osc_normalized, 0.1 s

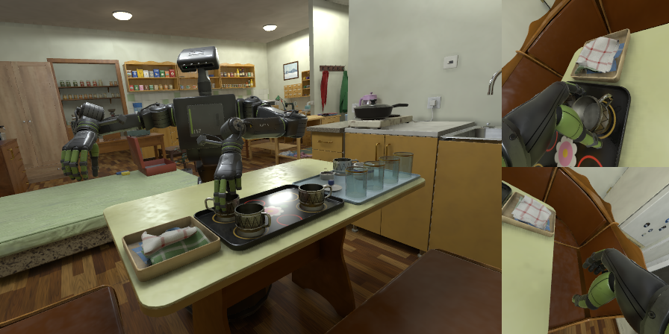R 530 -324 154, 14 0 -99, 99 8 14, 60, tips 15 10 125, 21 84 125, 4 85 126, -12 84 122, -28 87 109. L 597 88 56, -1 0 -100, -98 22 1, 94, tips 15 8 124, 24 -100 125, 6 -102 125, -10 -41 60, -22 -40 55. Base. Camera 1335 141 328, -97 4 -23, 5 100 -7

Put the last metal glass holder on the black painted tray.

[0.000, 0.000, 0.000, 0.000, 0.000, 0.000, -0.25, 0.000, 0.000, 0.000, 0.000, 0.000, 0.000, 0.000, 0.000, 0.000, 0.000, 0.000, 0.000, 0.000, 0.000, 0.000, 0.000, 0.000, 0.000, 0.000, 0.000, 0.000, -0.97, 0.000, 0.000, 0.000, 0.000, 0.000, 0.000, 0.000, 0.000, 0.000, 0.000, 0.006, 0.008, -0.001, 0.001, 0.010, 0.000, 0.000, 0.000]
